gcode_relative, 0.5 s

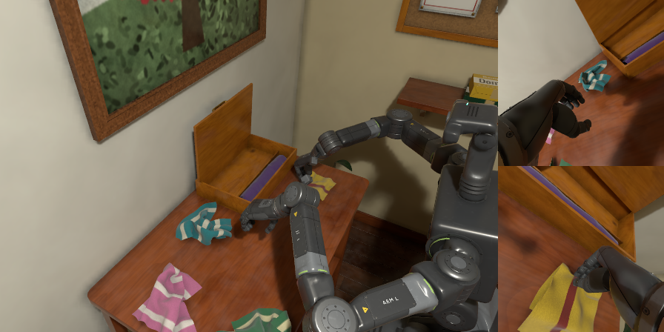R 570 -207 17, -14 1 -99, 99 -10 -14, 0, tips 15 37 126, 20 51 126, 4 51 126, -13 48 122, -28 49 109. L 559 220 162, 9 0 -100, -100 0 -9, 37, tips 15 -21 124, 21 -73 125, 4 -73 125, -13 -73 122, -27 -75 109. Camera 237 894 982, 37 -69 -62, -88 -47 0

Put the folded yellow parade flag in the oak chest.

T1 G91 G1 X6.2 Y-0.4 Z38.5 A-0.3 B-2.7 C1.0 S0.0
T2 G91 G1 X0.0 Y0.0 Z0.0 A0.0 B0.0 C0.0 S36.5
